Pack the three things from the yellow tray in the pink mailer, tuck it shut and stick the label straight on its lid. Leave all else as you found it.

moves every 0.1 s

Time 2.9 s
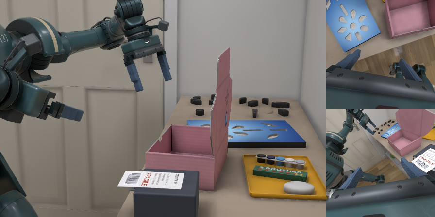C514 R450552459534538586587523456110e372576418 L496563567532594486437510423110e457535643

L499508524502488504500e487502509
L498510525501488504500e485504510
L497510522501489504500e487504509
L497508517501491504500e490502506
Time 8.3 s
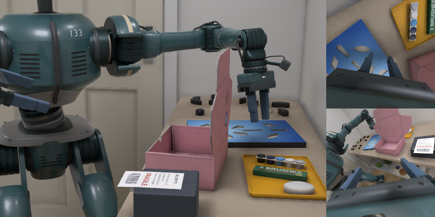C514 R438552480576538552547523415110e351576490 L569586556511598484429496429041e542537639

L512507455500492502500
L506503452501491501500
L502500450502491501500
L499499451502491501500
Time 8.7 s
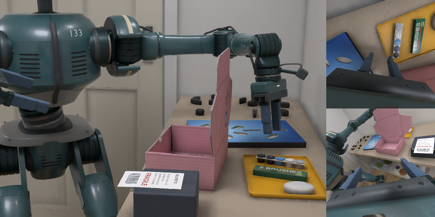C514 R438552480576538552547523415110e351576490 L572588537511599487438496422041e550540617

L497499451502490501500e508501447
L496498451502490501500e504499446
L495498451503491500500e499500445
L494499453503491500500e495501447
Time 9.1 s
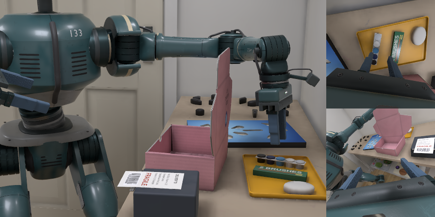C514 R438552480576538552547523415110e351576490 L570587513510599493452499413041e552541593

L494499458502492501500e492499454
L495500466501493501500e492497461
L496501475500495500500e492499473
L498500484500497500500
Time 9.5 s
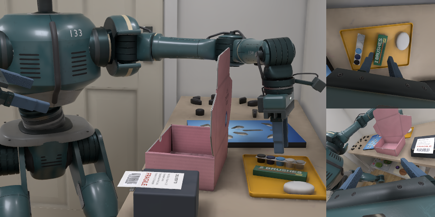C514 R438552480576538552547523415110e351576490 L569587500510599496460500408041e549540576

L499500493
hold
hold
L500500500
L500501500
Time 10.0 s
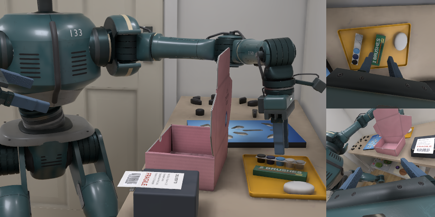C514 R438552480576538552547523415110e351576490 L568587499510599496461500408041e548540574

L500504501
L501509502500499500500
L502515503
L502519504500499500500
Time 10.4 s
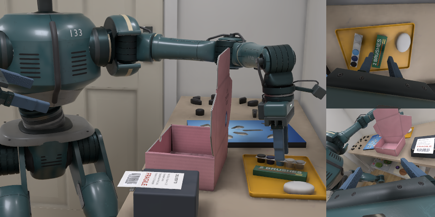C514 R438552480576538552547523415110e351576490 L569591499510599496461500408041e548541575

L501520504500499500500
L500519502
L500517501
L500515500
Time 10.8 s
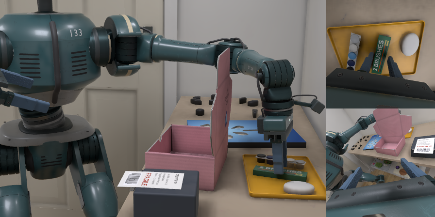C514 R438552480576538552547523415110e351576490 L569600500510599496462500407041e549545576

L500511500
L500506500
L500503500
L500501500
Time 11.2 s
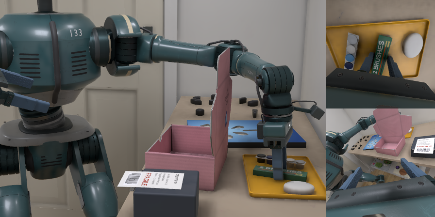C514 R438552480576538552547523415110e351576490 L569602500510599496462500407041e549546576

hold
L500500500500500500489
hold
hold
hold
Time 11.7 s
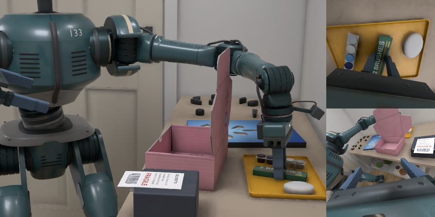C514 R438552480576538552547523415110e351576490 L569603500510599496462500407031e549546576

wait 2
L500496500
L500492500
L501485501
L502477502
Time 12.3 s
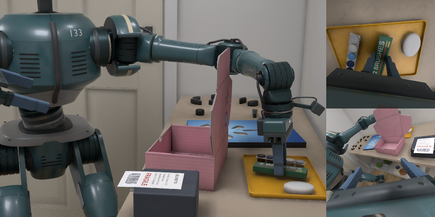C514 R438552480576538552547523415110e351576490 L569599501510599496462500407031e549545576

L503467502499500500500
L503460501498500500500
L503455500498500500500
L503452499497500500500
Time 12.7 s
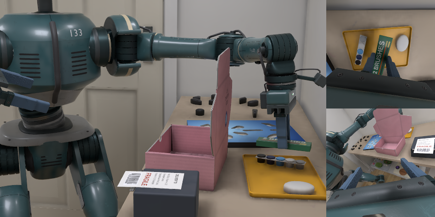C514 R438552480576538552547523415110e351576490 L570582501510599493462498407031e549539577

L501450496495500500500
L498450493494500500500
L494450490493499500500
L491451488493499500500
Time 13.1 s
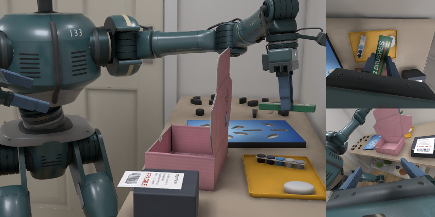C514 R438552480576538552547523415110e351576490 L570560498510598485463489408031e548532575

L488452487492500500500
L484454487492500500500
L478457487493499500500e493480493
L473460488493500500500
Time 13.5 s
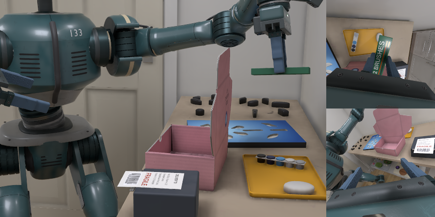C514 R438552480576538552547523415110e351576490 L563540493510596473463479409031e546524572

L467464490494500499500
L463469493495499499500
L458475496496499500500
L455481500498499500500e494487497
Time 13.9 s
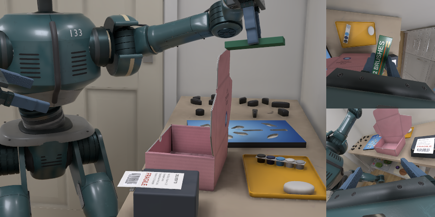C514 R438552480576538552547523415110e351576490 L547526489511593466464472411031e543518569

L454488504500499499500e495486502
L453495509501498499500e496484504
L455505514502498499500e498488506
L460513519503498498500e499489509
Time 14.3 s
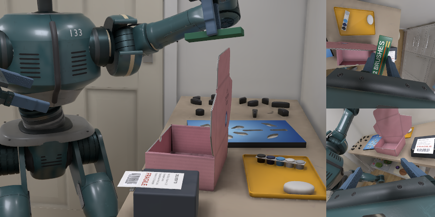C514 R438552480576538552547523415110e351576490 L526524492514593467466473410031e541511570

L467521524505498498500e502495510
L473527528506498498500e504498512
L482533531506498498500e506500515
L490536532507497498500e508505516
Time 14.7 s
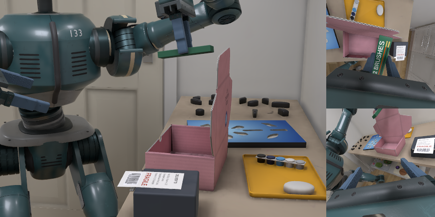C514 R438552480576538552547523415110e351576490 L514535504519595474468481407031e543510576

L497539532507497499500
L502541531507498498500
L507542529507498498500
L511542527506498498500
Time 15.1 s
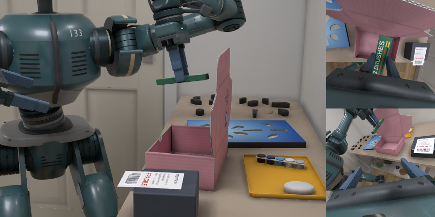C514 R438552480576538552547523415110e351576490 L514553517522596485471492405031e547516583

L514543524505498498500
L515542521504498498500
L515538517503499498500
L513531513502499499500
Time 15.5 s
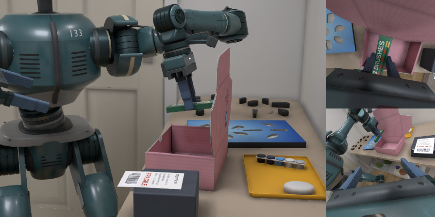C514 R438552480576538552547523415110e351576490 L520571527526596491473498404031e551525591

L510522509502499499500
L507514505
L504507502
hold
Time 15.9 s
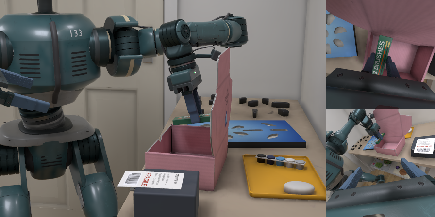C514 R438552480576538552547523415110e351576490 L523578529527596493474500403031e552529594

hold
hold
L499503499e500497500
L499508499
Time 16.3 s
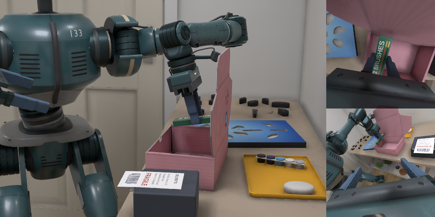C514 R438552480576538552547523415110e351576490 L523579529527596493474500403031e552528594

L500515499
L500522499
L500527498
L500530499
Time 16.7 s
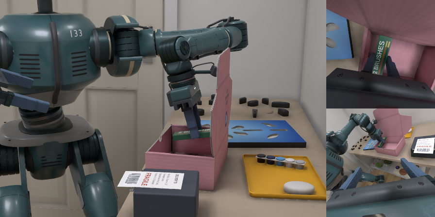C514 R438552480576538552547523415110e351576490 L523589529527596493474500403031e552531593

L500529500
L500525500
L500520500
L500515500
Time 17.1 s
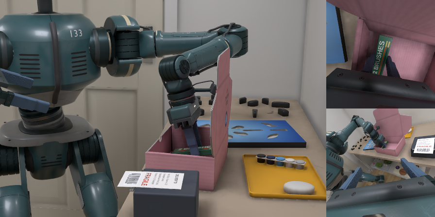C514 R438552480576538552547523415110e351576490 L523600529527596493474500403031e552535592

L500509500
L500506500499500500509
hold
hold
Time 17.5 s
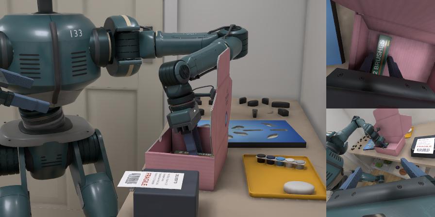C514 R438552480576538552547523415110e351576490 L523602529527596492474500403040e552536592

hold
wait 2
L500494500
L499487500e500492501
L499477500
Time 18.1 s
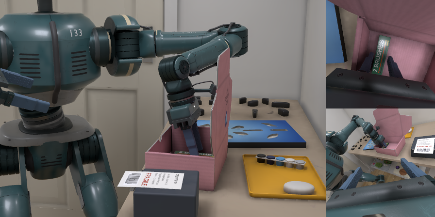C514 R438552480576538552547523415110e351576490 L523599529527596492474499403040e552535592

L499468499
L497460497
L495454494
L493452491
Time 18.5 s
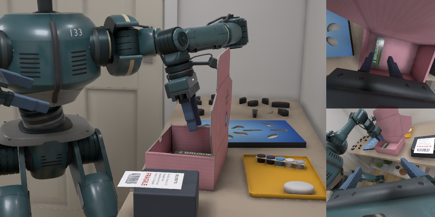C514 R438552480576538552547523415110e351576490 L522580527527596492474499403040e552529592

L492453488500501500500e494478486
L492454483499502500500
L493455480498503500494
L496456478498503501500
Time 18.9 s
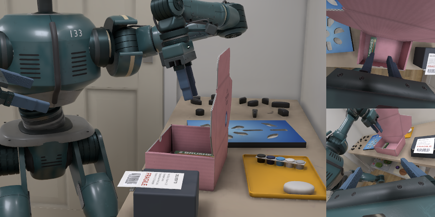C514 R438552480576538552547523415110e351576490 L518559519526596489471497404034e549520585

L501455478497503501500
L506455478496503501500
L510457479496503501500e491478496
L517459480496503500500e491477500
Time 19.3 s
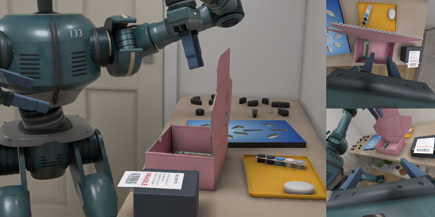C514 R438552480576538552547523415110e351576490 L522540510524596483467492406034e545512580

L524462482496503500500e494484501
L531472486496503500500
L537482489497503500500
L542496494498502500500
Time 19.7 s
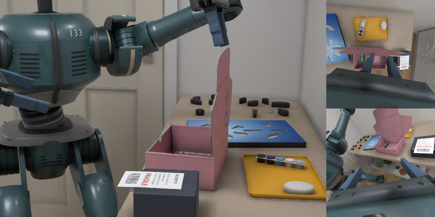C514 R438552480576538552547523415110e351576490 L536529505522595478463487408034e544508581

L543508498499502500500
L542520502500502499500
L538528506501502499500
L534535508502502499500
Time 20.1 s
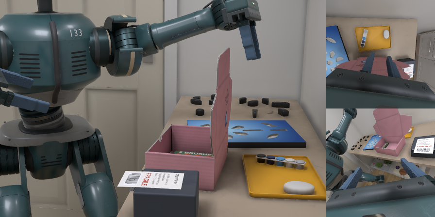C514 R438552480576538552547523415110e351576490 L554539506522595478460488409034e547515586

L530539509503502499500
L527542509503502498500
L525543510503501498500
L522544511504501499500
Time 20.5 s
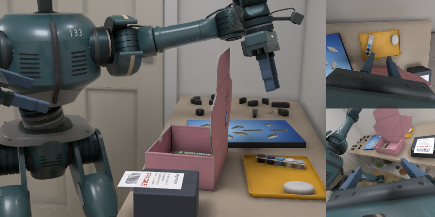C514 R438552480576538552547523415110e351576490 L566557511524596482457494410034e551523592

L520545511504502499500
L517546511503502499500
L514545511502501499500
L510540511502501500500
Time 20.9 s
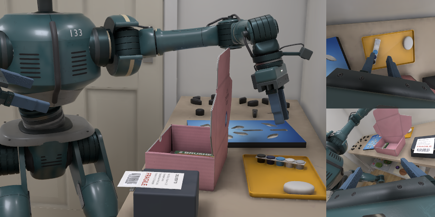C514 R438552480576538552547523415110e351576490 L573577516524596486455499411034e552530597

L506534510502501500500
L503525507501501500500
L501516505
L500507502
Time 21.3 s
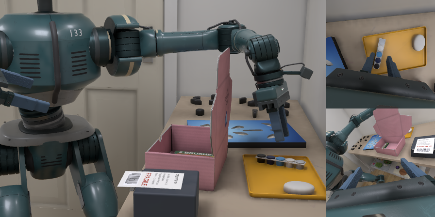C514 R438552480576538552547523415110e351576490 L574587519524596487454500411034e552534600

hold
hold
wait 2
L500503500
L500508500
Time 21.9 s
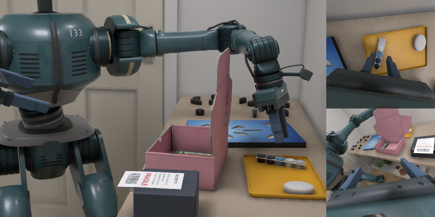C514 R438552480576538552547523415110e351576490 L574588519524596487454500411034e552534600

L500515501
L500520501
L499521501
L499520500e500502498
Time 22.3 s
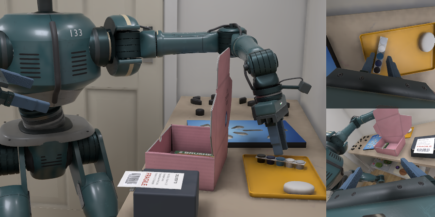C514 R438552480576538552547523415110e351576490 L574595519524596487454500411034e553536600

L500517500e500501498
L501513500e500501499
L500510500
L500507500
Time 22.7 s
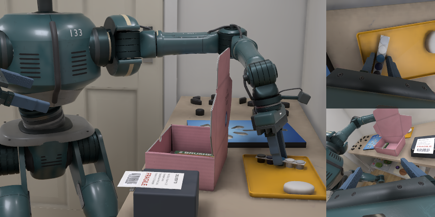C514 R438552480576538552547523415110e351576490 L574602519524596487454500411034e553536599

L500503500
hold
L500500500500500500486
hold
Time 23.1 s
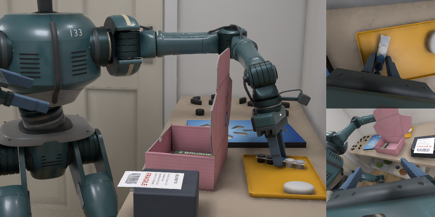C514 R438552480576538552547523415110e351576490 L574602519524596487454500411027e553537599

hold
hold
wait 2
L499496500
L500492499
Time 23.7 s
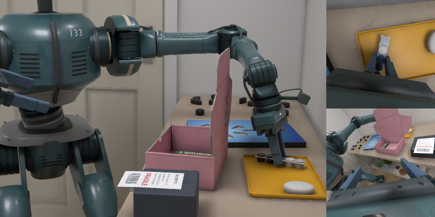C514 R438552480576538552547523415110e351576490 L573601519524596487454500411023e553537599

L501485496
L501478492
L501470485
L502464479500499500500
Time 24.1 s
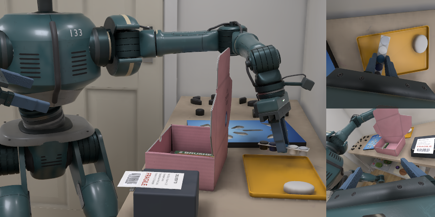C514 R438552480576538552547523415110e351576490 L574592515524596487454500411023e552534596

L501459475
L500457473499498500500
L497454475499498501500e493480474
L494452479499499501500
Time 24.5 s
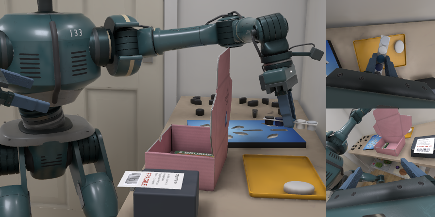C514 R438552480576538552547523415110e351576490 L574571503523596487456498410023e550528585

L491451482499499501500
L488452485499498501500
L484452487
L480453488499499501500
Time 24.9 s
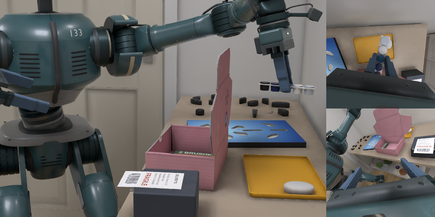C514 R438552480576538552547523415110e351576490 L568549497522596486458496409023e546519576

L475455488499498501500
L471459487
L466464486499499501500
L462470485499498501500
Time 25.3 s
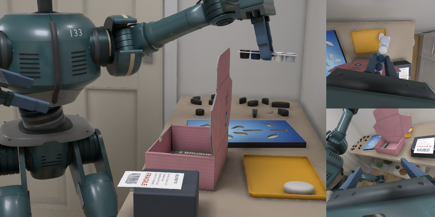C514 R438552480576538552547523415110e351576490 L556534491521597485460495408023e540510568

L458477483500498500500e480482481
L455484482501498500500
L453493483500498500500
L452502486500498500500
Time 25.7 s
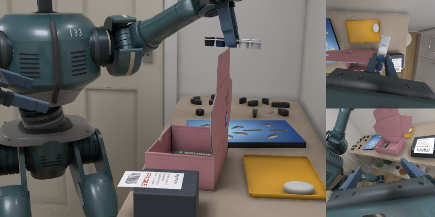C514 R438552480576538552547523415110e351576490 L534527483522597486463495407023e531504559

L453511489501498499500e485492489
L456519493501498499500e488493492
L461528499501497499500
L467536505501497500500
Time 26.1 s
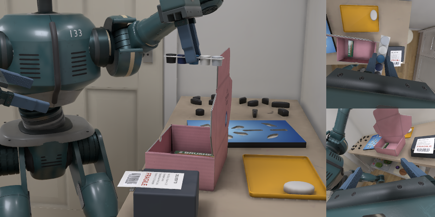C514 R438552480576538552547523415110e351576490 L516536480524596488467497406023e527503555

L473541510501498500500
L480544514501498499500
L488547517501497499500
L495548519501497499500
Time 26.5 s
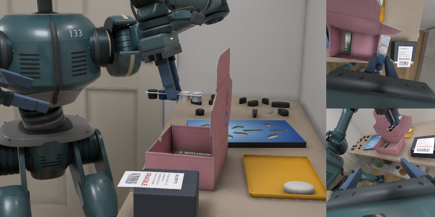C514 R438552480576538552547523415110e351576490 L508556487526596490471498404023e531509555

L502547520501498500500
L508545519501498500500
L512540517501498500500
L514533514501498500500e512513511
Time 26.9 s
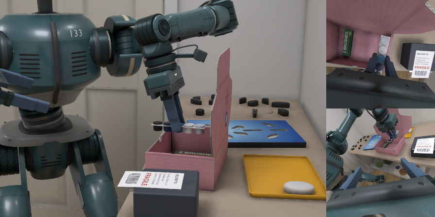C514 R438552480576538552547523415110e351576490 L511575495526596492474500404023e538517560

L512523510e508507509
L509514506
L505507503
hold
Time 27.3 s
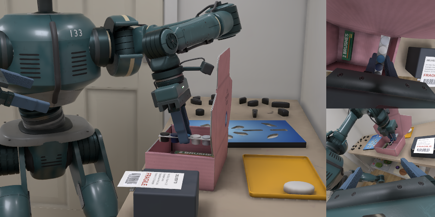C514 R438552480576538552547523415110e351576490 L515581497526596493474500403023e541519563

hold
hold
L500502499
L500507499
L500515499
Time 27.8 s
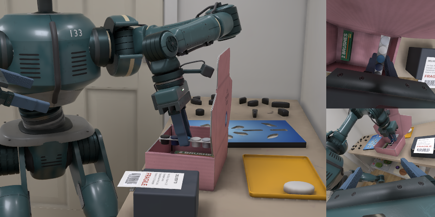C514 R438552480576538552547523415110e351576490 L515582497526596493474500403023e541520563

L501521500
L501525500
L500528500
L500526500
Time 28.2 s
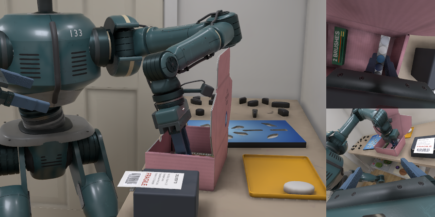C514 R438552480576538552547523415110e351576490 L515593497527596493474500403023e541525561

L500522500
L500517500
L500513500
L500508500
